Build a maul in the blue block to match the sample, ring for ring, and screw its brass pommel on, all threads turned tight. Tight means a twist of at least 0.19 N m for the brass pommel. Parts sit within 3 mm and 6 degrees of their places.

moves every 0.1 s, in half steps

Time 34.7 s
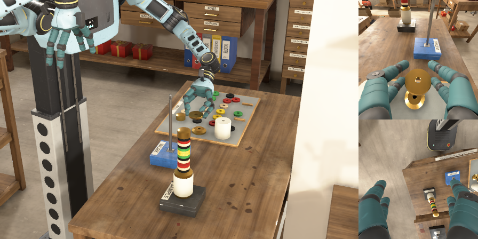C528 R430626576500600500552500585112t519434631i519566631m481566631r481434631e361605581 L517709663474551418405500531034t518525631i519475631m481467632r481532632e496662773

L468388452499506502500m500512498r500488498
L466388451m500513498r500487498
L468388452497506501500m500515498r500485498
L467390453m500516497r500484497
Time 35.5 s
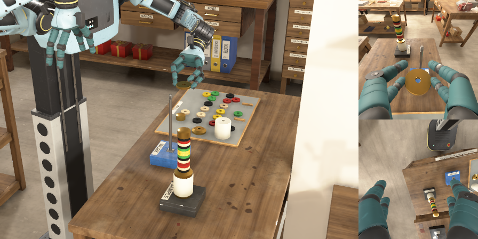C528 R430626576500600500552500586112t519434631i519566631m481566631r481434631e361605581 L505672644470551419406500535036t518526631i519474631m481468632r481532632e507653765

L466452446m500521495
L474476457m500522494r500479494
L483490474m500523494r500478494
L489496487m500524493r500477493
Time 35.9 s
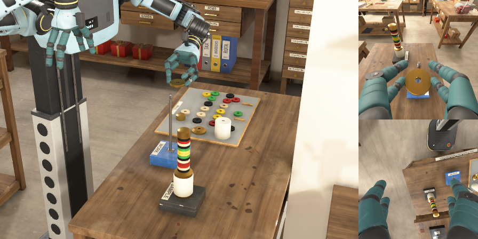C528 R430626576500600500552500585112t519434631i519566631m481566631r481434631e361605581 L501668636468550420407500536036t518526631i519474631m481468632r481532632e509653756

Lm500525493r500476493
Lm500526492r500475493
Lm500527492r500474492
Lm500528491r500473492
Lr500472491
L497498501m500529490r500471491
L493500489m500530489r500470490
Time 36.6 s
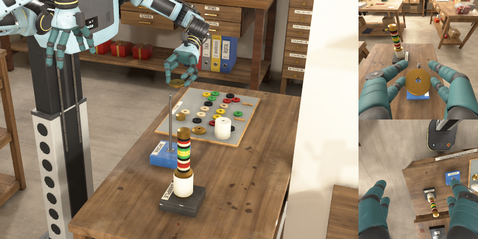C528 R430626576500600500552500585112t519434631i519566631m481566631r481434631e361605581 L501668636468550419407500536036t518526631i519474631m481469632r481532632e510653755

L487500474m500531489r500469490
L481502457m500532489r500468489
L476502449m500533488
L479504453r500467488
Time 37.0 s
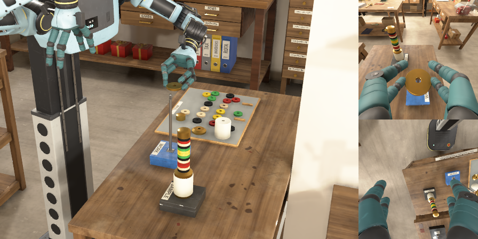C528 R430626576500600500552500585112t519434631i519566631m481566631r481434631e361605581 L498669629468550419407500537036t518526631i519474631m481469632r481532632e510654749

L483502465m500534487r500466487
L489500480m500535487r500465487
L493500492m500536486r500464486
L497502498r500463486
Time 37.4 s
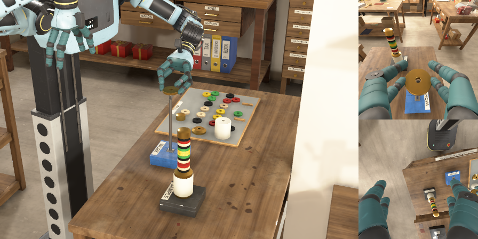C528 R429626576500600500552500585112t519434631i519566631m481566631r481434631e361605581 L496669624468550419407500536036t518526631i519474631m481469632r481531632e510655744

L497506501m500537485r500463485
L498508503m500538485r500462485
L498510503m500539484r500461484
L500510504
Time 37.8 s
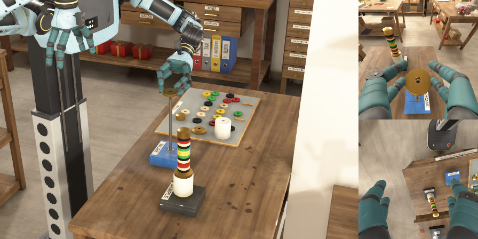C528 R430626576500600500552500585112t519434631i519566631m481566631r481434631e361605581 L496670623468550419407500536036t518526631i519474631m481469632r481531632e509656743

L500510504m500540483r500460483
L500508504m500541483r500459483
L498506503
L498504503m500542482r500458482
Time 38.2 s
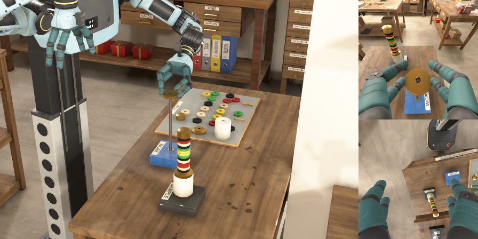C528 R430626576500600500552500585112t519434631i519566631m481566631r481434631e361605581 L496673624468550419407500536036t518526631i519474631m481469632r481531632e509657744

hold
Lm500543482r500457482
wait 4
L500496504
hold
